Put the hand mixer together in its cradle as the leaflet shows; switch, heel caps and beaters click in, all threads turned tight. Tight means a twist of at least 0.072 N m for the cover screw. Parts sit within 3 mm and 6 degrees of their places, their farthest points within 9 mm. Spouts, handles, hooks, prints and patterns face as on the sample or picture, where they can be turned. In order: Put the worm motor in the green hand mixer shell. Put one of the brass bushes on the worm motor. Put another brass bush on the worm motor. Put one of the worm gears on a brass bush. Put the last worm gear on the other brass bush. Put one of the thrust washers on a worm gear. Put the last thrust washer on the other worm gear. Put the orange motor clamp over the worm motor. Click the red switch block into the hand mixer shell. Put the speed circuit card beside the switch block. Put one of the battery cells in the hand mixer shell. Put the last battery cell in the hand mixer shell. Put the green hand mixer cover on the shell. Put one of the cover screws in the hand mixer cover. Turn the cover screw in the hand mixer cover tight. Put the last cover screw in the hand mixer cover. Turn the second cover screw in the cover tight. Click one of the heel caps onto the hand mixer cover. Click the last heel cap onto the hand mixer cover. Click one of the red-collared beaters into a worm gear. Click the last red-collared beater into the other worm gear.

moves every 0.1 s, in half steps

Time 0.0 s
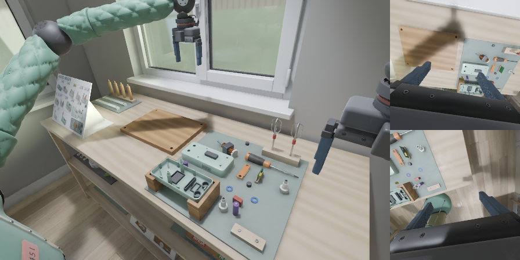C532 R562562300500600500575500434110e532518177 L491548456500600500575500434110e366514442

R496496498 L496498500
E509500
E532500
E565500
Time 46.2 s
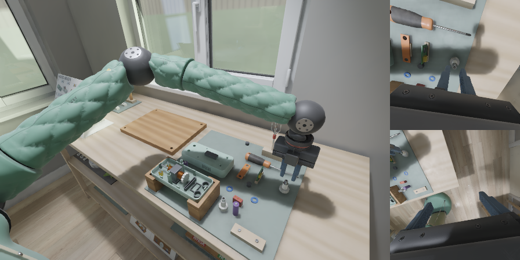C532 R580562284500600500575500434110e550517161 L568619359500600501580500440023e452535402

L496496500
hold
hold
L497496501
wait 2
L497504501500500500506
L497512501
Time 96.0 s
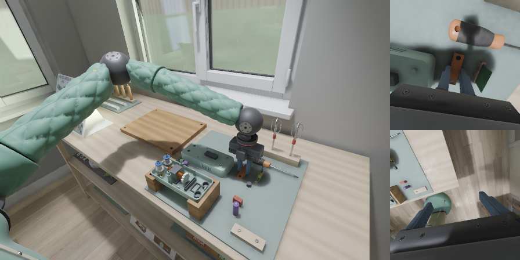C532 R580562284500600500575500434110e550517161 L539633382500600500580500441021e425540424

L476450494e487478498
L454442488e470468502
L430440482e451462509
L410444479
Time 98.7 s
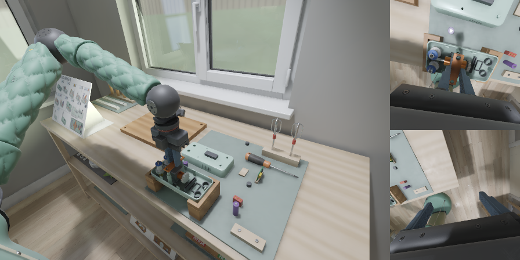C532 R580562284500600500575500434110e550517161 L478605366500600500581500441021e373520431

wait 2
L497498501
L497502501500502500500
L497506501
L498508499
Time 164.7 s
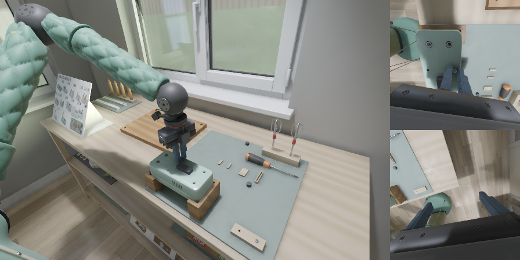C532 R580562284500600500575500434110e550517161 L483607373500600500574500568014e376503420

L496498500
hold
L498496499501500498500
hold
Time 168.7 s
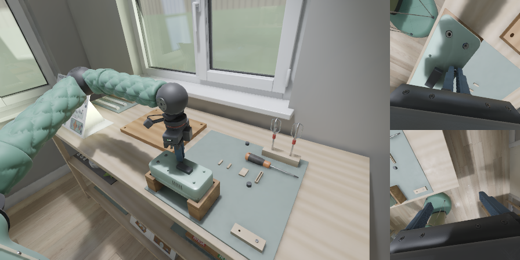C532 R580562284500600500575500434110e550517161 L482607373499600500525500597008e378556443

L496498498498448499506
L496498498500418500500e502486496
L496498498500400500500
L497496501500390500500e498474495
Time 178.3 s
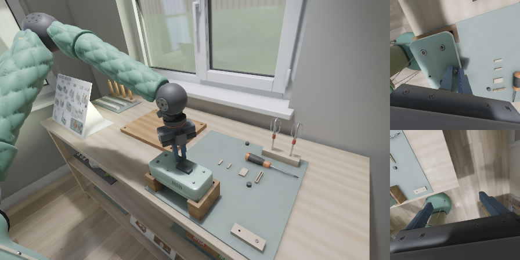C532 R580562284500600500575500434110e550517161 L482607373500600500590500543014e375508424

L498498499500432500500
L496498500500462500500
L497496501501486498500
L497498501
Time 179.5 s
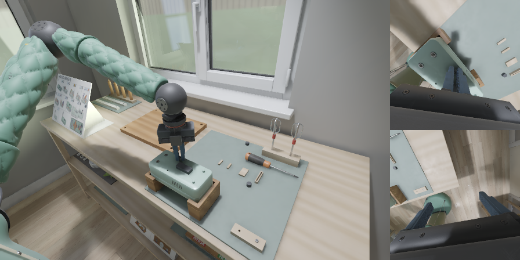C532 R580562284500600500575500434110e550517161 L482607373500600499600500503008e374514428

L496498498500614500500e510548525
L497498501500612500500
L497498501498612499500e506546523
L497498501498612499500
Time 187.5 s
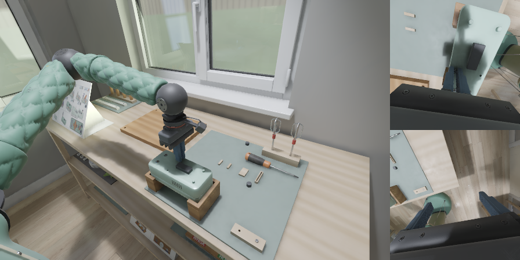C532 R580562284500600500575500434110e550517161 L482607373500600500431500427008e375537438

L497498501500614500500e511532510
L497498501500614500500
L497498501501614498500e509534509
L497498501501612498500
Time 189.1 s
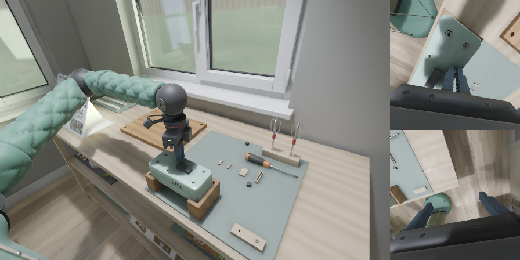C532 R580562284500600500575500434110e550517161 L482607373500600500528500596008e378558444

hold
L496498498500474500510
L496498500500446500506e501490498
L496498500498418499500
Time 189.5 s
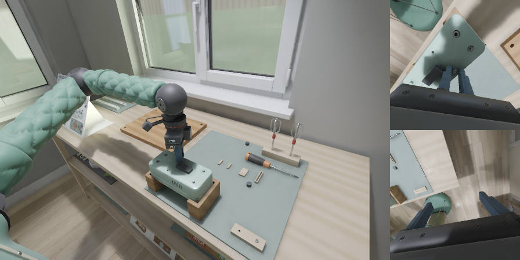C532 R580562284500600500575500434110e550517161 L482607373500600500503500600015e377556443

L497498501500398500500e500478496
L498498499500390500500
L498498499500386500500e503476495
L496498498500384500500
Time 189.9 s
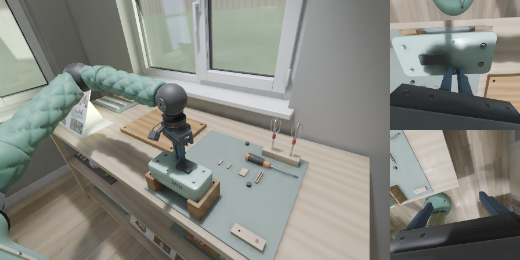C532 R580562284500600500575500434110e550517161 L482607373500600500429500571014e376551442

L496498498500386500500e501474494
L498498499498388499500
L497498501500386500500e502472492
L497498501500386500500
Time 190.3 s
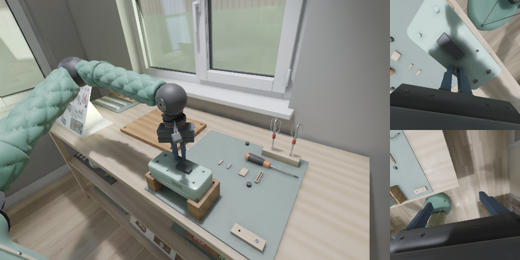C532 R580562284500600500575500434110e550517161 L482607373500600500400500496014e375545441

L496498498500386500500e505472491
L498498499498388499500
L498498499500386500500e505472491
L497498501500384500500e504468488
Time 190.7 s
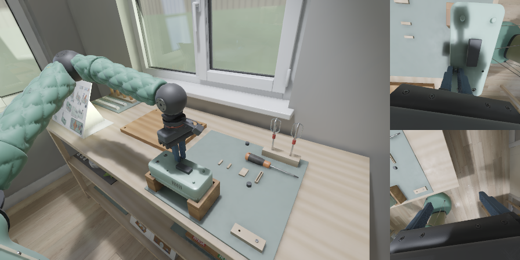C532 R580562284500600500575500434110e550517161 L482607373500600500435500424014e375539439

L498498499500388500500
L498498499500384500500e504468488
L498498499498386499500
L498498499498386499500e505468487
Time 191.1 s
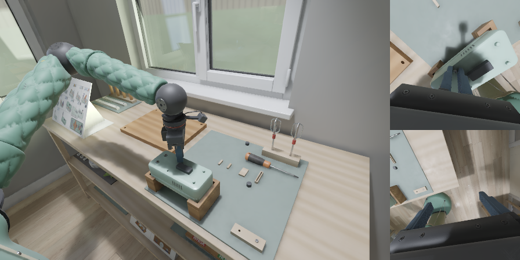C532 R580562284500600500575500434110e550517161 L482607373500600500512500401014e374531436

L497498501500384500500
L496498500500386500500e506464483
L496496498500384500500
L496498498500384500500e507462481
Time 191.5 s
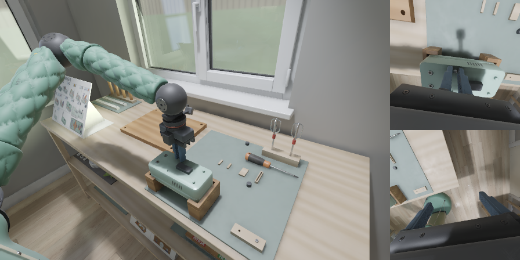C532 R580562284500600500575500434110e550517161 L482607373500600500575500433014e374523433

L498498499498388499500
L497496501498406499500e505468482
L497498501500432500500
L498498499500462500500
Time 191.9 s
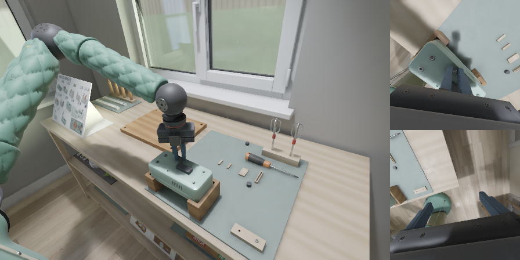C532 R580562284500600500575500434110e550517161 L482607373500600500600500499014e374516429

L496498498500486500500
hold
hold
L497498501500524500486
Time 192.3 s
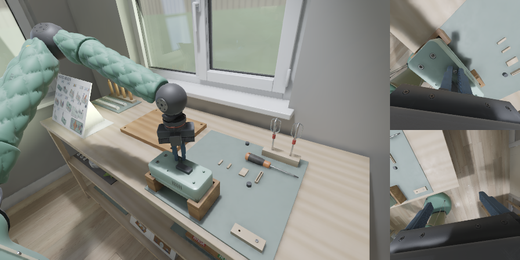C532 R580562284500600500575500434110e550517161 L482607373500600500600500500014e374515428

L498498499500552500500
L498498499500582500500e509534518
L497498501500602500500
L497498501500612500500e507544522
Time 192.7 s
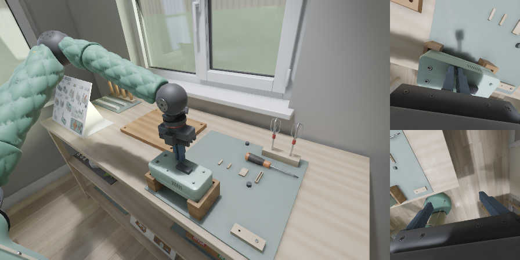C532 R580562284500600500575500434110e550517161 L482607373500600500587500450008e374522432

L498498499500612500500
L496498498500612500500e508540520
L496498498500612500500
L496498500500614500500e510538516
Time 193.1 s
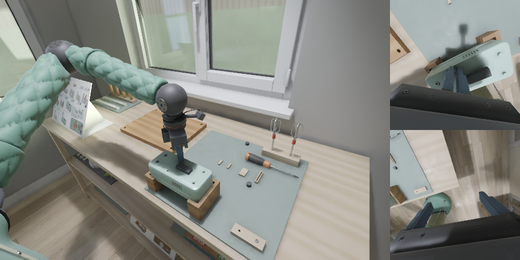C532 R580562284500600500575500434110e550517161 L482607373500600500523500403008e375530435

L497498501500612500500
L497498501500612500500e510536512
L497498501500612500500
L497498501500614500500e510534512
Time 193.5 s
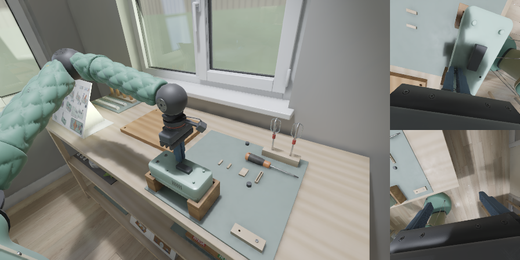C532 R580562284500600500575500434110e550517161 L482607373500600500437500423008e375537438

L497496501500612500500
L497496501500612500500e511532510
L496496500501614498500
L496496500501614498500e507532508
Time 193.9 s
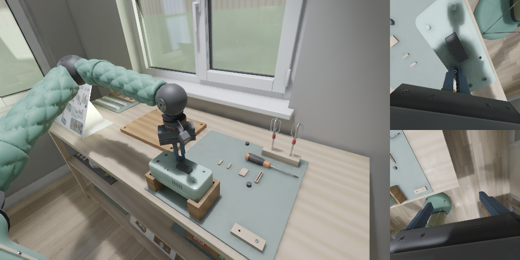C532 R580562284500600500575500434110e550517161 L482607373500600500400500494008e376543440

L497496501500612500500
L497496501500612500500e510530507
L497496501501612498500
L498496499501612498500e507532508
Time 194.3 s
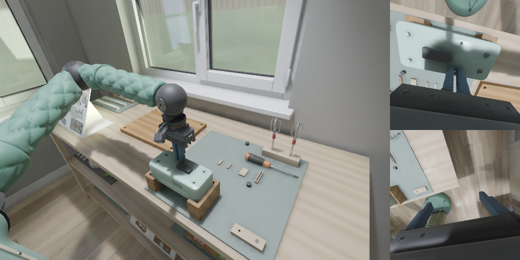C532 R580562284500600500575500434110e550517161 L482607373500600500427500568008e376549442

L498496499501608498500
L498496499500592500500e509522505
L496496500500572500500
L496496500500540500500
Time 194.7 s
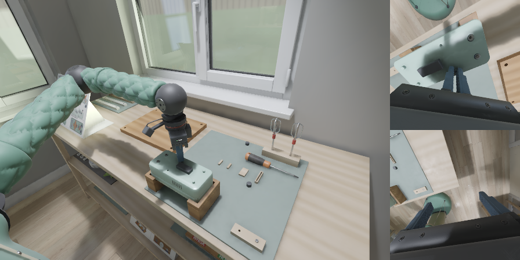C532 R580562284500600500575500434110e550517161 L482607373501600500478500598008e377554443

hold
hold
L498496499
L498496499500502500500
L498496499500516500500
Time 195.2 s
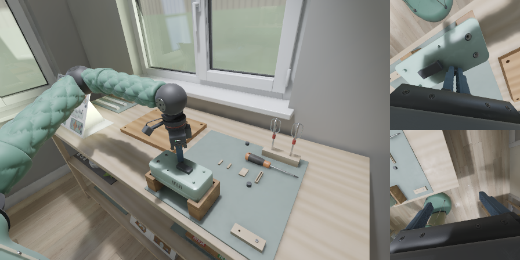C532 R580562284500600500575500434110e550517161 L482607373500600500481500598008e377555443

L498496499500534500500
L498496499500554500500e508512502
L497496501501564498500
L496496500501558498500
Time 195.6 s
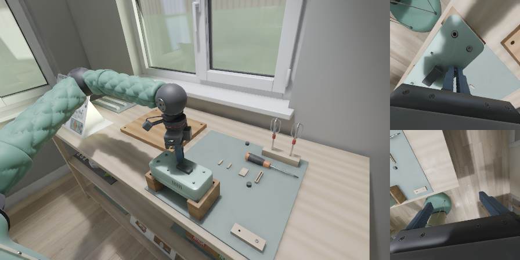C532 R580562284500600500575500434110e550517161 L482607373500600500515500599008e377556443

L496496500500546500500
L498498499500526500500
L498496499500510500500
hold
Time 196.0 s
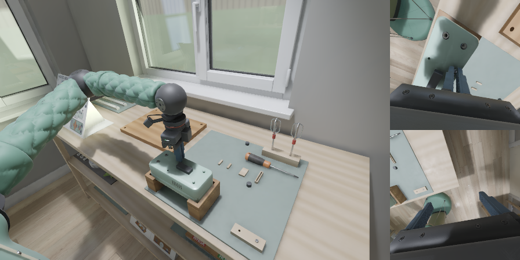C532 R580562284500600500575500434110e550517161 L482607373501600500536500593007e378558444

hold
L498498499500500500510
L498498499500500500509
hold
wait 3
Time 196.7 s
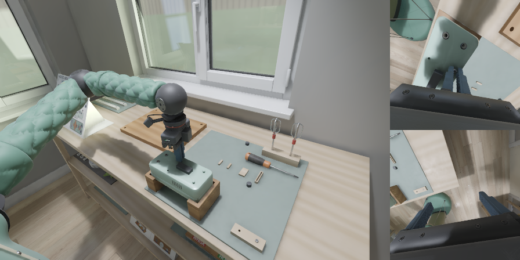C532 R580562284500600500575500434110e550517161 L482607373500600500536500593016e378558444

hold
hold
hold
hold
L496484500500498500500e500494500
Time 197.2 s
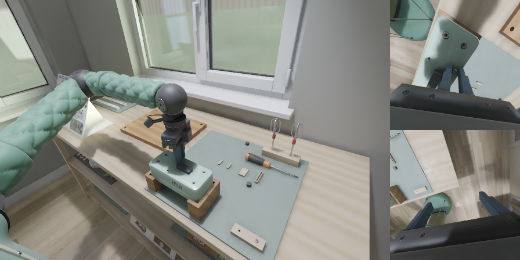C532 R580562284500600500575500434110e550517161 L482607373500600500536500593016e378558444

L499472497500492500500e504482497
L513460484500480500500e524472492
L528458467500464500500e549468487
L548472446500448500500e577468481
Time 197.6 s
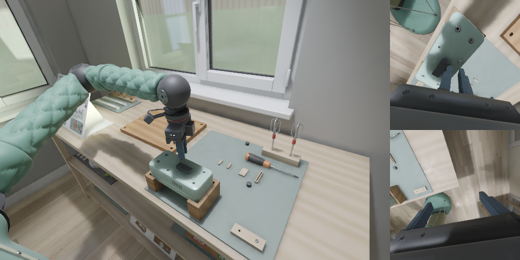C532 R580562284500600500575500434110e550517161 L486599369500600500517500598016e382552442

L562494431500434500500e596470475
L568510424500426500500e603472469
L566514424500420500500e604472463
L566514424499414497500e601476460
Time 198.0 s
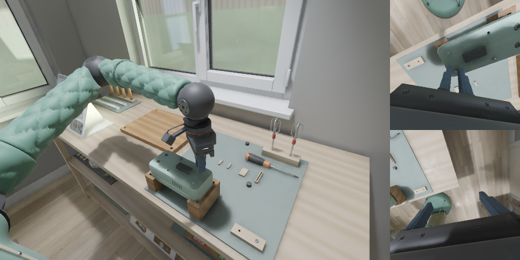C532 R580562284500600500575500434110e550517161 L501602353499600500463500593016e403545435

L566516424499410497500e600474454
L566516424498408499500e598474449
L569518423500408500500e601476444
L567516426501410498500e593476442
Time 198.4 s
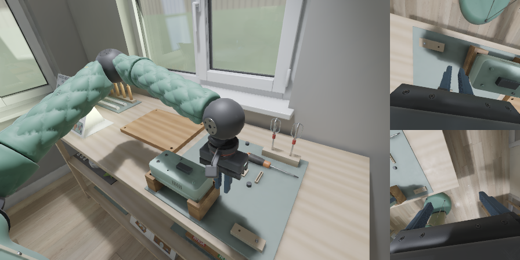C532 R580562284500600500575500434110e550517161 L516606337500600500414500551016e422538425

L566516424501412498500e593476435
L566522424498414499500e591482432
L563530429498420499500e585492434
L552546441498428499500e576506444
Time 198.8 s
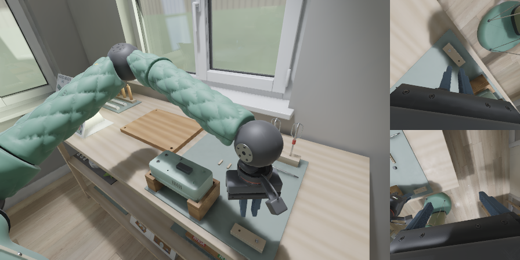C532 R580562284500600500575500434110e550517161 L530612321500600500400500493016e440533411

L537560458501440498500e562516458
L518562478501456498500e544524475
L508556488499468497500e530526486
L500538496498482499500
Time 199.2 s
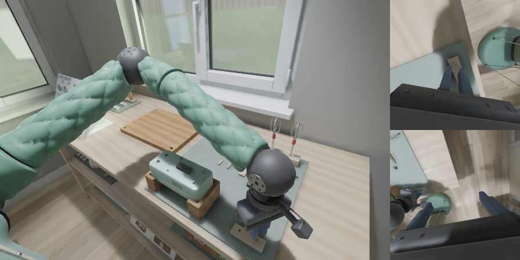C532 R580562284500600500575500434110e550516161 L534625317500600500407500464016e449535405

L498522499
L497508501
L497504501
hold
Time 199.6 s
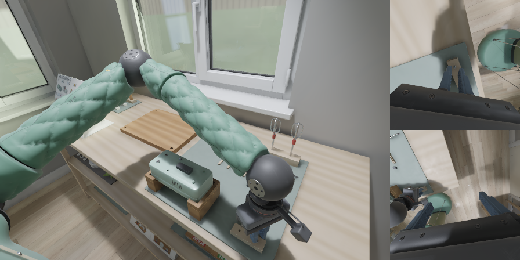C532 R580562284500600500575500434110e550517161 L534627317500600500407500463016e450537405

hold
hold
L497502501500500500506
L497508501
L497516501
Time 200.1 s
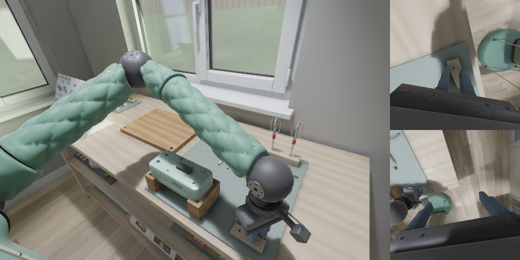C532 R580562284500600500575500434110e550517161 L534628317500600500407500463022e450538405

L497518501
L497516501
L500508500
L498502499
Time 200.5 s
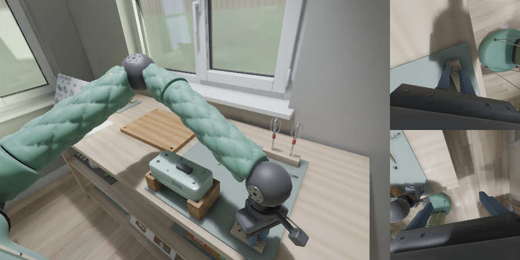C532 R580562284500600500575500434110e550517161 L534632317500600500407500463022e451540405

hold
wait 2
L497496501501502498478
hold
L498498499500500500500
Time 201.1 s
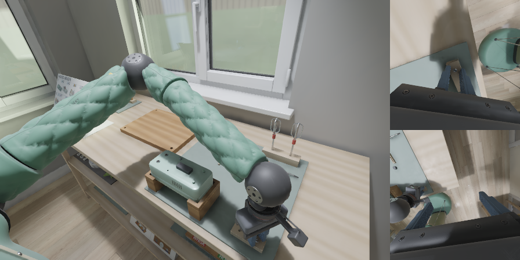C532 R580562284500600500575500434110e550517161 L534632317501600500407501464022e451540405

L498498499
hold
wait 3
L497486501e505496494
L497470501500498500500
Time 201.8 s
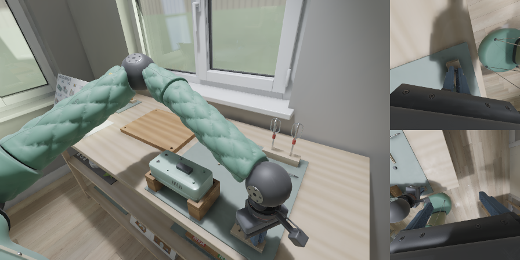C532 R580562284500600500575500434110e550517161 L534632317500600500407500464007e451539405

L496446500500488500500
L492428503500474500500
L480412512500450500500e471444496
L466410523500428500500e453428499
